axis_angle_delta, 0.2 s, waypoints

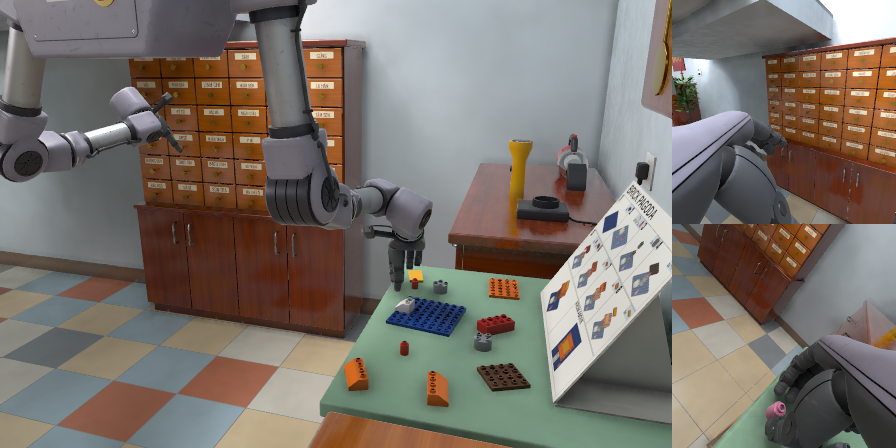R 450 -259 23, 3 2 -100, 91 41 3, 25, tips 15 27 124, 22 67 125, 5 67 125, -11 40 66, -27 38 60. L 511 436 294, 66 -9 -75, -46 -83 -30, 96, tips 15 12 123, 26 -105 124, 5 -106 125, -16 -106 122, -40 -102 103. Base. Camera -622 -661 496, 85 44 -29, 46 -89 -1

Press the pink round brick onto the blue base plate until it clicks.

right position: 0.1 0.0 -0.3; rotation: -0.97 -0.21 0.09 0.4; gripper: 1.6; thumb: 0.0 0.4 0.0; index: 0.0 -0.4 0.0; middle: 0.0 -0.5 0.0; ring: 0.0 0.0 0.0; little: 0.0 -0.1 0.0
base: 0.0 0.0 0.0
